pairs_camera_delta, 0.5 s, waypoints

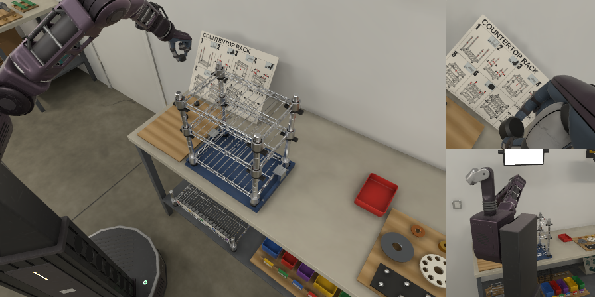R -145 -328 1011, 9 66 75, 64 -61 46, 13, tips 13 22 104, 13 56 105, 5 38 53, -9 35 47, -18 35 43. Base. Camera 934, -6 -64 -76

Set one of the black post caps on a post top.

position x=+107 y=-7 z=-55 rotation rx=+1.0 ry=-0.8 rz=+0.1 grip=-13 thumb thumb_x=+0 thumb_y=+8 thumb_z=-2 index index_x=+1 index_y=-8 index_z=-2 middle middle_x=+0 middle_y=+0 middle_z=+1 ring ring_x=+0 ring_y=+0 ring_z=+0 little little_x=+0 little_y=+0 little_z=+0 | base forward=+0 left=+0 turn_left=+0.0
